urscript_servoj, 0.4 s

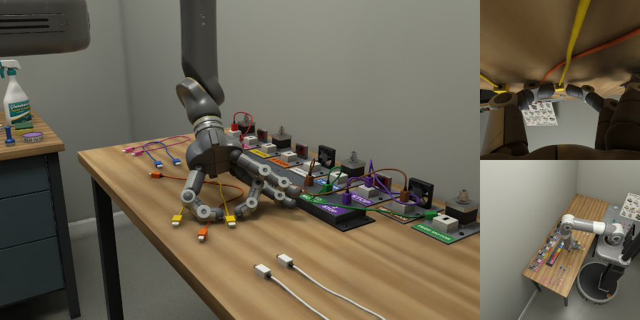R joints -16 70 -4 115 -72 46 92, 369 -113 9, -23 -68 -70, 89 -43 13, 18, tips 0 -21 157, 30 125 157, 0 20 160, -30 124 157. Torso joints 968. Base. Camera -84 -749 378, 57 76 -31, 80 -60 -1
servoj([-0.2777, 1.2286, -0.0748, 2.0097, -1.2487, 0.7986, 1.6036])
rq_move(224)
set_thumb([0.000, -0.021, 0.157])
set_index([0.030, 0.125, 0.157])
set_middle([0.000, 0.020, 0.160])
set_ring([-0.030, 0.124, 0.157])
set_torso([0.968])
set_base([0.000, 0.000, 0.0000])

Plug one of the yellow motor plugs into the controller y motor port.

servoj([-0.2780, 1.2299, -0.0765, 2.0098, -1.2523, 0.7919, 1.6098])
rq_move(237)
set_thumb([0.000, -0.018, 0.158])
set_middle([0.000, 0.015, 0.160])
set_ring([-0.030, 0.125, 0.157])
set_base([0.000, 0.000, 0.0002])
